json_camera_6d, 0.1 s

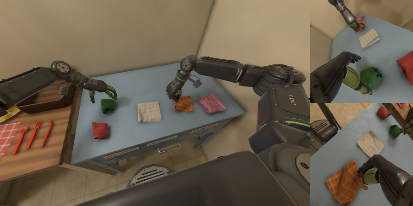R 132 -22 635, 35 49 80, -89 45 11, 0, tips 15 42 124, 22 53 126, 3 49 126, -12 47 121, -27 49 109. L -282 -20 597, 0 62 78, -97 20 -17, 96, tips 15 12 123, 21 -106 124, 4 -107 125, -12 -107 122, -28 -103 103. Base. Head -15 52. Camera 1371, 0 -61 -79
{"right": {"position": [0.132, -0.022, 0.635], "rotation": [0.306, 0.749, -0.587, -0.886, 0.450, 0.113], "gripper": 0.000, "thumb": [0.015, 0.042, 0.124], "index": [0.022, 0.053, 0.126], "middle": [0.003, 0.049, 0.126], "ring": [-0.012, 0.047, 0.121], "little": [-0.027, 0.049, 0.109]}, "left": {"position": [-0.282, -0.020, 0.597], "rotation": [0.262, 0.756, -0.600, -0.965, 0.203, -0.166], "gripper": 0.096, "thumb": [0.015, 0.012, 0.123], "index": [0.021, -0.106, 0.124], "middle": [0.004, -0.107, 0.125], "ring": [-0.012, -0.107, 0.122], "little": [-0.028, -0.103, 0.103]}, "base": [0.000, 0.000, 0.000], "head": [-0.263, 0.909]}

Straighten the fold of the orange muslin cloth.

{"right": {"position": [0.111, -0.009, 0.642], "rotation": [0.305, 0.748, -0.589, -0.874, 0.465, 0.138], "gripper": 0.000, "thumb": [0.021, 0.083, 0.098], "index": [0.018, 0.024, 0.112], "middle": [0.006, 0.035, 0.117], "ring": [-0.012, 0.048, 0.121], "little": [-0.027, 0.050, 0.109]}, "left": {"position": [-0.282, -0.020, 0.597], "rotation": [0.262, 0.756, -0.600, -0.965, 0.203, -0.166], "gripper": 0.096, "thumb": [0.015, 0.012, 0.123], "index": [0.021, -0.106, 0.124], "middle": [0.004, -0.107, 0.125], "ring": [-0.012, -0.106, 0.121], "little": [-0.029, -0.104, 0.102]}, "base": [0.000, 0.000, 0.000], "head": [-0.265, 0.909]}
